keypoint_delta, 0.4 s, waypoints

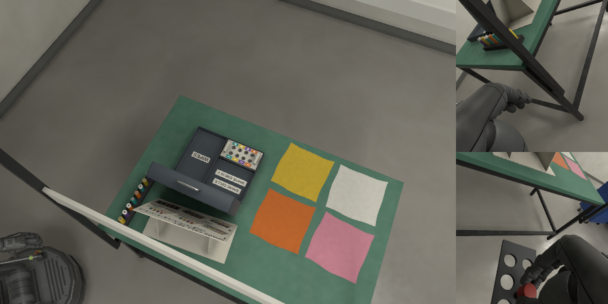R -735 1631 -1, 0 100 0, 92 0 39, 13, tips 15 24 125, 22 51 126, 5 53 126, -12 47 122, -28 49 109. L -915 1664 343, 0 100 0, -92 0 -39, 96, tips 15 12 123, 21 -106 124, 4 -106 125, -13 -107 122, -28 -104 102. Base. Camera 2564, -1 90 45, 100 1 0

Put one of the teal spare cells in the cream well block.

R500500501512500504489500494t501519495i499490496m500491495r500500500l501501500 L500500501500500499500501499 B515628370
